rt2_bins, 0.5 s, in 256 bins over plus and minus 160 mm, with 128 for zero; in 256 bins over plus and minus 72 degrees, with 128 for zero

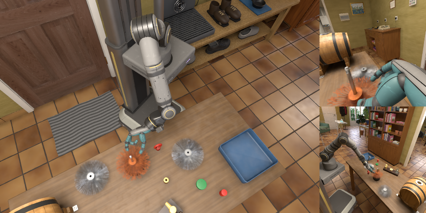R 280 -443 132, 36 -72 -60, -90 -45 0, 28, tips 13 11 104, 13 67 105, 5 36 62. Base. Camera 517 -578 956, -30 38 -87, 79 61 0

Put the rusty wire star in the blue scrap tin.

0 141 104 108 128 128 128 171 128 129 128 128 127 128 128 128 128 128 128 128
